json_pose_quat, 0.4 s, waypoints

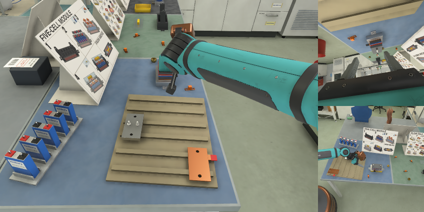R 270 -722 135, -10 -75 -66, 99 -14 0, 74. Base. Camera 424 -61 541, -12 -75 -65, -99 14 2
{"arm": {"position": [0.270, -0.722, 0.135], "rotation": [0.273, 0.686, 0.598, -0.312], "gripper": 0.074}, "base": [0.000, 0.000, 0.000]}

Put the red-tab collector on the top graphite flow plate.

{"arm": {"position": [0.263, -0.563, 0.136], "rotation": [0.253, 0.701, 0.595, -0.302], "gripper": 0.077}}
